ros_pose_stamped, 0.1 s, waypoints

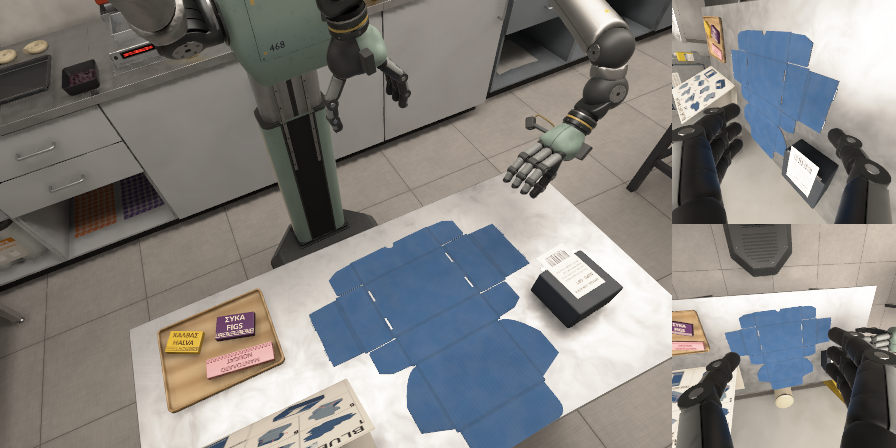R 440 7 427, 2 14 -99, 2 99 14, 100, tips 0 -61 146, 23 57 147, 0 57 147, -23 57 147. L 575 323 169, 14 -71 -69, -5 69 -72, 100, tips 0 61 146, 23 -57 147, 0 -57 147, -23 -57 147. Base. Camera 962 -247 867, -58 18 -80, 43 90 -11
right_pose: {position: {x: 0.4397, y: 0.0075, z: 0.4273}, orientation: {x: 0.010, y: 0.998, z: 0.068, w: 0.010}}
right_gripper: {position: 0.1002}
right_thumb: {thumb_x: 0.0000, thumb_y: -0.0610, thumb_z: 0.1457}
right_index: {index_x: 0.0230, index_y: 0.0569, index_z: 0.1470}
right_middle: {middle_x: 0.0000, middle_y: 0.0569, middle_z: 0.1470}
right_ring: {ring_x: -0.0230, ring_y: 0.0569, ring_z: 0.1470}
left_pose: {position: {x: 0.5753, y: 0.3226, z: 0.1686}, orientation: {x: -0.051, y: 0.918, z: -0.391, w: 0.053}}
left_gripper: {position: 0.1000}
left_thumb: {thumb_x: 0.0000, thumb_y: 0.0611, thumb_z: 0.1455}
left_index: {index_x: 0.0230, index_y: -0.0566, index_z: 0.1468}
left_middle: {middle_x: 0.0000, middle_y: -0.0566, middle_z: 0.1469}
left_ring: {ring_x: -0.0230, ring_y: -0.0566, ring_z: 0.1469}
base: {forward: 0.0000, left: 0.0000, turn_left: 0.000}

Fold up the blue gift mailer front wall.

right_pose: {position: {x: 0.4572, y: -0.0225, z: 0.3902}, orientation: {x: 0.012, y: 0.994, z: 0.106, w: 0.015}}
right_gripper: {position: 0.0803}
right_thumb: {thumb_x: 0.0000, thumb_y: -0.0528, thumb_z: 0.1450}
right_index: {index_x: 0.0230, index_y: 0.0424, index_z: 0.1466}
right_middle: {middle_x: 0.0000, middle_y: 0.0424, middle_z: 0.1466}
right_ring: {ring_x: -0.0230, ring_y: 0.0424, ring_z: 0.1466}
left_pose: {position: {x: 0.5789, y: 0.3201, z: 0.1576}, orientation: {x: -0.045, y: 0.919, z: -0.388, w: 0.055}}
left_gripper: {position: 0.0804}
left_thumb: {thumb_x: 0.0000, thumb_y: 0.0530, thumb_z: 0.1456}
left_index: {index_x: 0.0230, index_y: -0.0425, index_z: 0.1469}
left_middle: {middle_x: 0.0000, middle_y: -0.0424, middle_z: 0.1469}
left_ring: {ring_x: -0.0230, ring_y: -0.0424, ring_z: 0.1469}
base: {forward: 0.0003, left: 0.0000, turn_left: 0.000}
